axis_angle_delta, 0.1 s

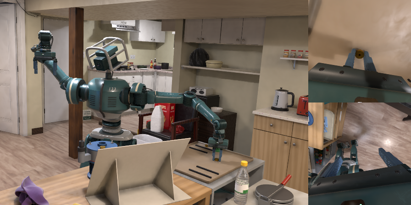R 297 -292 467, 0 0 -100, 0 -100 0, 110. L 171 732 17, 1 0 -100, -11 -99 0, 24. Base. Camera 1947 684 652, -97 -19 -18, -20 98 5

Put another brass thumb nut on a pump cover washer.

left position: 0.1 -0.1 0.5; rotation: -0.70 -0.28 -0.66 0.1; gripper: 1.8
